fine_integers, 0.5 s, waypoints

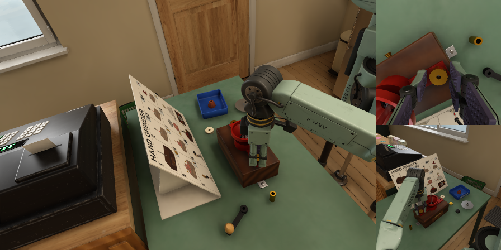R 624 -53 108, 0 0 -100, 66 75 0, 33. Base. Camera 915 273 672, -23 -69 -69, -87 46 -17
62414,-5266,10818,11143,29349,5,3304,0,0,0

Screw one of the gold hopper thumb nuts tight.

62416,-5156,10844,-3717,31146,-15,3308,0,1,0
